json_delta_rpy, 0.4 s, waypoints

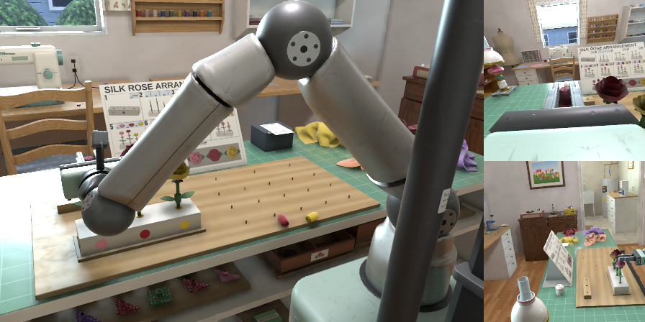R 418 498 218, 100 0 0, 0 -100 0, 20. Camera -359 564 526, 82 -43 -39, -45 -89 3

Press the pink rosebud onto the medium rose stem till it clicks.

{"arm": {"position": {"x": 0.0, "y": 0.1, "z": -2.1}, "grip": 0.32}}
